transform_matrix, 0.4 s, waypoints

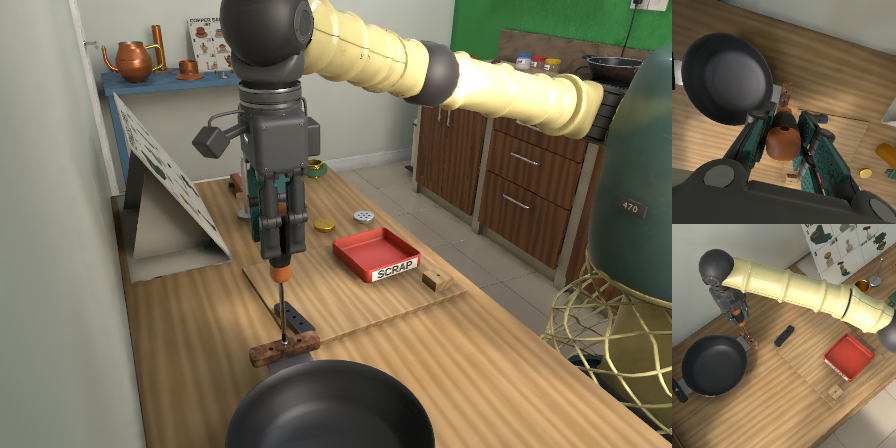R 945 80 252, 0 -1 -100, -2 -100 1, 31. Base. Camera 1088 576 531, -36 -81 -46, -92 40 0
matrix: 1.000 -0.024 0.000 0.945 -0.024 -1.000 -0.013 0.080 0.000 0.013 -1.000 0.252; gripper: 0.031
base: 0.000 0.000 0.000

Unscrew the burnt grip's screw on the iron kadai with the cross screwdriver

matrix: 0.707 -0.707 -0.002 0.946 -0.707 -0.707 -0.015 0.079 0.009 0.013 -1.000 0.253; gripper: 0.000
